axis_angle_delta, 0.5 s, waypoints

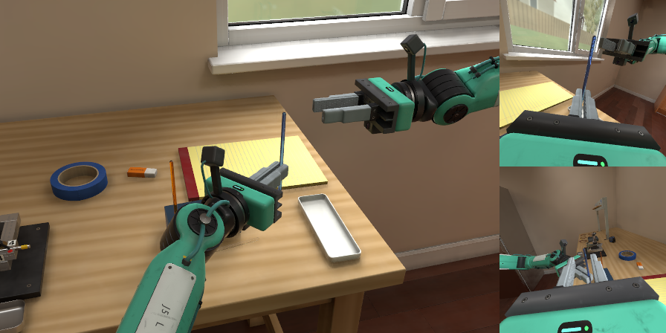R 485 -247 257, 64 77 0, 77 -64 0, 30. L 530 -189 159, -1 -100 -1, -100 1 -1, 4. Camera 179 387 582, 49 -70 -52, -81 -58 1

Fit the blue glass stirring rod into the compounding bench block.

right position: 1.7 2.0 -0.9; rotation: -0.82 -0.57 0.08 0.7; gripper: 2.5
left position: -0.1 0.0 0.2; rotation: -0.95 0.16 0.26 0.8; gripper: 0.0
